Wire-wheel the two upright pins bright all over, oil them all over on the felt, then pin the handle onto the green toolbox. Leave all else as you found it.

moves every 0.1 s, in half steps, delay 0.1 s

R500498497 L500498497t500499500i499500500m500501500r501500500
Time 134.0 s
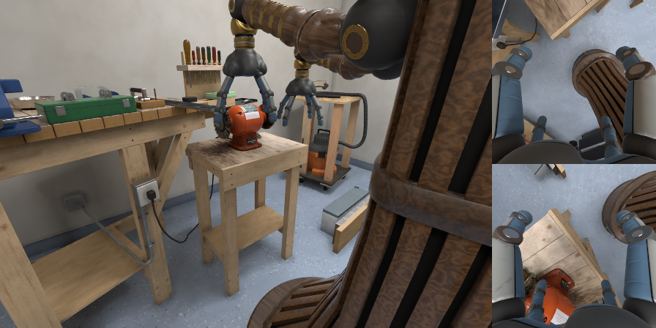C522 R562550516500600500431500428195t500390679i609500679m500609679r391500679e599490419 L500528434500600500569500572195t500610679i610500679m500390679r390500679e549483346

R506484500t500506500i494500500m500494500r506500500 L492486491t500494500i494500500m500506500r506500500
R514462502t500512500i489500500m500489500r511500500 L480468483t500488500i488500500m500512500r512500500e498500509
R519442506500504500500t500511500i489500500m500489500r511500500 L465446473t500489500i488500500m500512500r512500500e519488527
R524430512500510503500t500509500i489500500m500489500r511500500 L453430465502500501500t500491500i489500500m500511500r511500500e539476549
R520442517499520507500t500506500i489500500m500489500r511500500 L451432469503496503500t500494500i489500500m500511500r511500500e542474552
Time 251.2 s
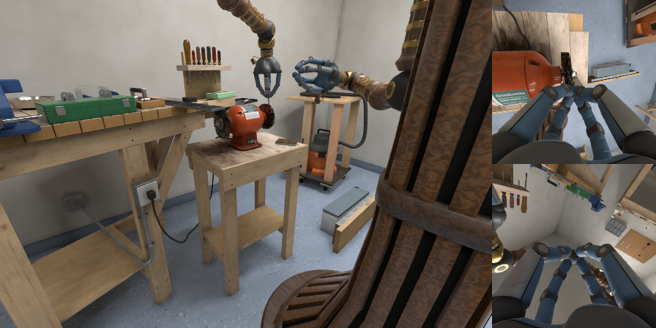C522 R554500494405486471532464412021t500480679i519500679m500520679r480500679e611511410 L530526553509597523517476596000t500509678i509500679m500491678r491500678e480430446

Lt504474481
Lt504474481
Lt504474481
Lt504474481
Lt504474481
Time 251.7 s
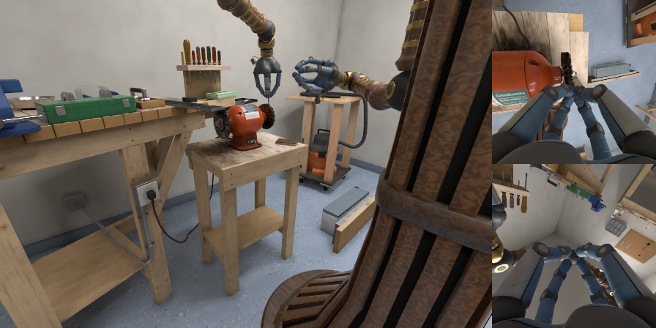C522 R554500494405486471532464412021t500480679i519500679m500520679r480500679e611511410 L530526553509597523517476596000t500509678i509500679m500491678r491500678e480430446

Lt504474481
Lt504474481
Lt504474481
Lt504474481
Lt504474481
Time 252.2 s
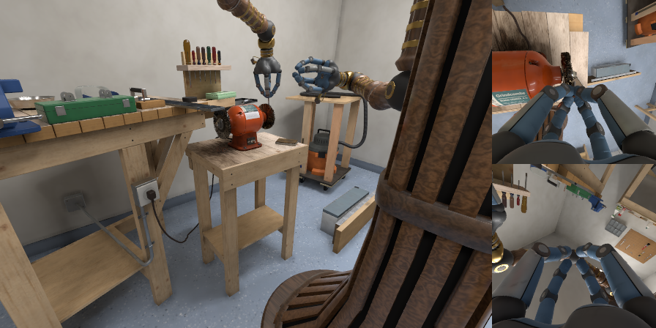C522 R554500494405486471532464412021t500480679i519500679m500520679r480500679e611511410 L530526553509597523517476596000t500509678i509500679m500491678r491500678e480430446

Lt504474481
Lt504474481
Lt504474481i455498457
Lt504474481
Lt504474480
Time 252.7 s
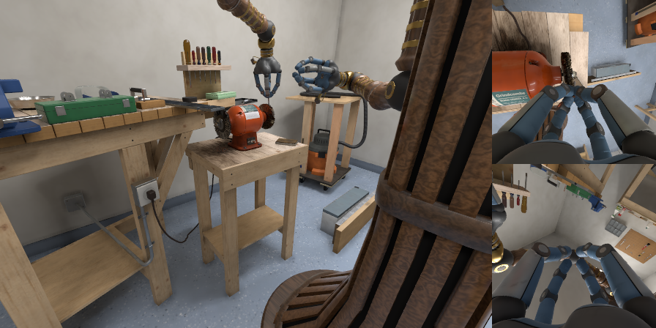C522 R554500494405486471532464412021t500480679i519500679m500520679r480500679e611511410 L530526553509597523517476596000t500509678i509500679m500491678r491500678e480430446

Lt504474481
Lt504474481
Lt504474481
Lt504474481
Lt504474481
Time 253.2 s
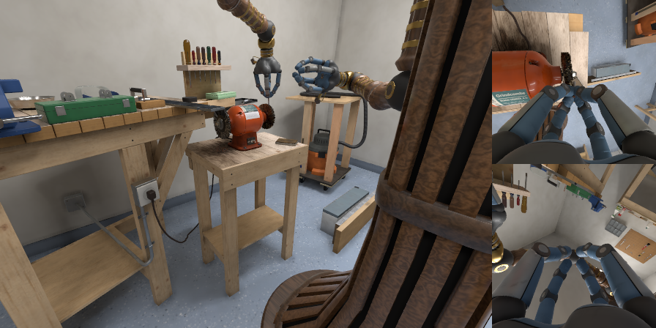C522 R554500494405486471532464412021t500480679i519500679m500520679r480500679e611511410 L530526553509597523517476596000t500509678i509500679m500490678r491500678e480430446

Lt504474481
Lt504474481
Lt504474481
Lt504474481
Lt504474481
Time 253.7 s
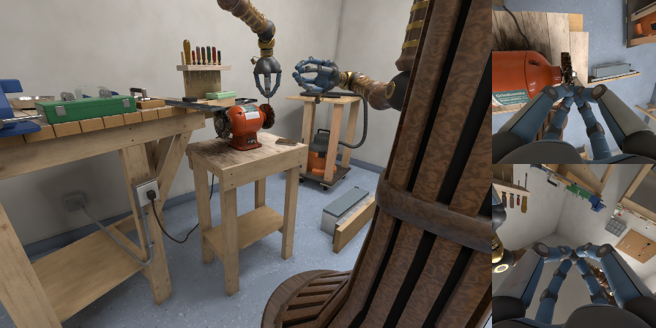C522 R554500494405486471532464412021t500480679i519500679m500520679r480500679e611511410 L530526553509597523517476596000t500509678i509500679m500490678r491500678e480430446

Lt504474481
Lt504474481
Lt504474481
Lt504474481
Lt504474481
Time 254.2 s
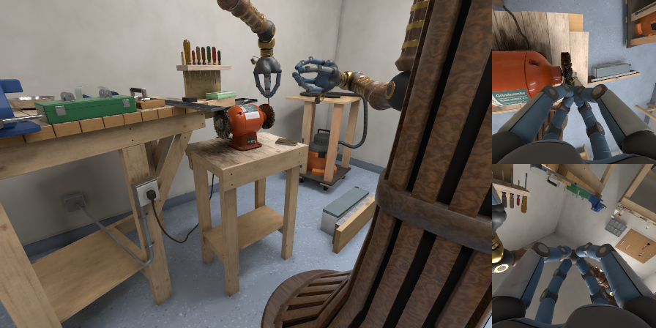C522 R554500494405486471532464412021t500480679i519500679m500520679r480500679e611511410 L530526553509597523517476596000t500509678i509500679m500490678r491500678e480430446

Lt504474481
Lt504474481
Lt504474481
Lt504474481
Lt504474481
